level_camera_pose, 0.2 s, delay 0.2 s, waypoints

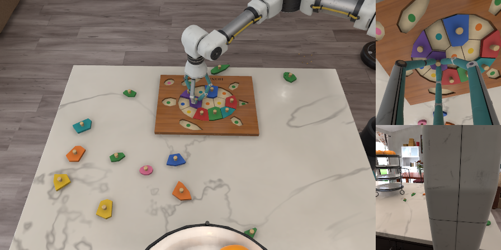R 29 978 862, 2 100 -4, 68 -4 -73, 13, tips 0 -14 197, 11 7 198, -10 7 198. Base. Camera 1013, 0 80 60, 100 0 0
R507745466502600496568496427013t500500500i500500500m500500500 B500500500

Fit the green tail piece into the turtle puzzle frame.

R508739462502600497568496427050t500482502i516508501m483509501
